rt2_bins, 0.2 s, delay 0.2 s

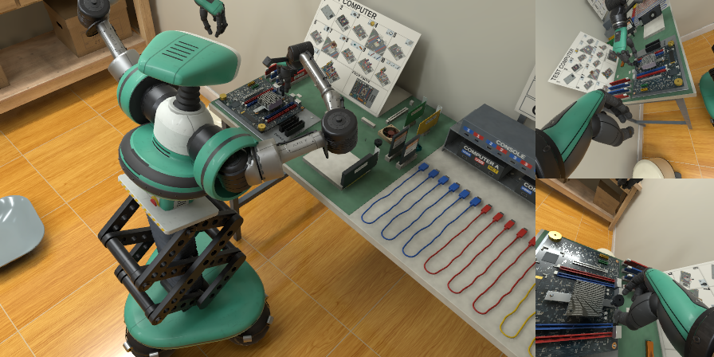R 519 58 931, 1 -1 -100, 38 92 0, 19, tips 15 23 124, 15 71 126, 6 43 74, -10 40 66, -22 39 59. L 455 364 1025, 1 0 -100, -49 87 0, 13, tips 15 -33 125, 24 -61 126, 7 -61 126, -10 -41 66, -21 -39 59. Base. Camera -416 -951 1964, 44 51 -74, 76 -65 -1

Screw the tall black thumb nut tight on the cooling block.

0 128 129 127 129 128 211 204 128 128 128 128 128 128 128 128 128 128 128 128 128 128 128 128 128 128 128 128 128 219 128 128 128 128 128 128 128 128 128 128 128 128 128 128 128 128 128 128
